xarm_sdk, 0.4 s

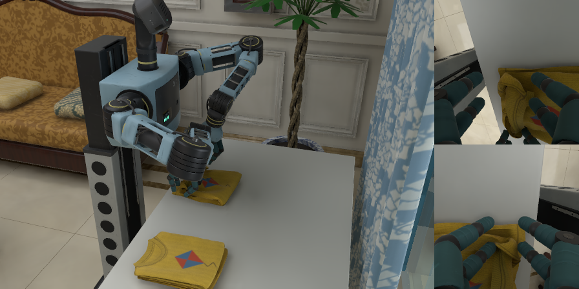R 183 -79 796, -28 0 -96, -96 1 28, 28, tips 19 -22 131, 19 22 131, -19 22 131, -19 -22 131. L 205 86 840, -29 -1 -96, 94 -20 -28, 57, tips 18 37 131, 19 -36 131, -19 -37 131, -19 38 131. Base. Camera 637 -1226 1623, -25 85 -47, 96 28 0
right.set_servo_cartesian([182.9, -78.9, 795.6, 163.9, -0.1, -90.7])
right.set_gripper_position(210)
right.move_thumb(18.6, -22.1, 131.3)
right.move_index(18.6, 21.7, 130.7)
right.move_middle(-18.6, 21.9, 131.1)
right.move_ring(-18.6, -21.9, 131.1)
left.set_servo_cartesian([205.0, 86.0, 840.4, -163.4, 3.8, 79.1])
left.set_gripper_position(434)
left.move_thumb(18.4, 36.8, 130.9)
left.move_index(18.6, -36.4, 130.7)
left.move_middle(-18.6, -36.6, 130.8)
left.move_ring(-18.6, 37.5, 131.0)
base.move(0.0, 0.0, 0.0)

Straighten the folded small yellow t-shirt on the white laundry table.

right.set_servo_cartesian([182.8, -78.8, 795.6, 163.9, -0.2, -90.7])
right.move_thumb(18.6, -21.9, 130.5)
right.move_index(18.6, 21.9, 130.6)
right.move_middle(-18.6, 22.1, 131.1)
right.move_ring(-18.6, -21.6, 131.2)
left.set_servo_cartesian([242.8, 82.1, 850.8, -164.7, 9.0, 63.4])
left.set_gripper_position(438)
left.move_thumb(18.4, 36.9, 130.8)
left.move_index(18.6, -36.7, 130.7)
left.move_middle(-18.6, -37.0, 130.9)
left.move_ring(-18.6, 37.9, 130.4)
base.move(-0.1, -0.2, 0.0)
